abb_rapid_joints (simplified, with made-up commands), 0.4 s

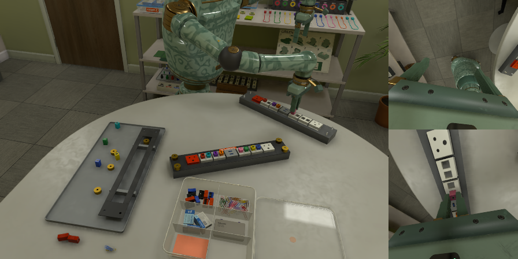R joints 85 11 -79 60 -142 107 19, 607 -83 73, 0 0 -100, -10 -100 0, 14. L joints 106 65 -83 120 139 -122 97, 435 293 234, 0 0 -100, 0 -100 0, 110. Torso joints 254. Base. Camera 940 -1182 763, -50 62 -61, 78 63 1
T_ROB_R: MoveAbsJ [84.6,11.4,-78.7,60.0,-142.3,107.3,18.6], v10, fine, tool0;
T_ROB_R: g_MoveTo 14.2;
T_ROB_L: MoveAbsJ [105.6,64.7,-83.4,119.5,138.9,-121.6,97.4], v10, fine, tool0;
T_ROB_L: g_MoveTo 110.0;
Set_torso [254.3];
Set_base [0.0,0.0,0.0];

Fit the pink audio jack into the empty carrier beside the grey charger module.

T_ROB_R: MoveAbsJ [83.1,10.6,-78.8,58.1,-142.5,105.3,18.5], v40, fine, tool0;
T_ROB_R: g_MoveTo 6.9;
T_ROB_L: MoveAbsJ [105.6,64.5,-83.4,119.3,138.9,-121.7,97.3], v10, fine, tool0;
Set_base [-0.1,0.0,0.0];
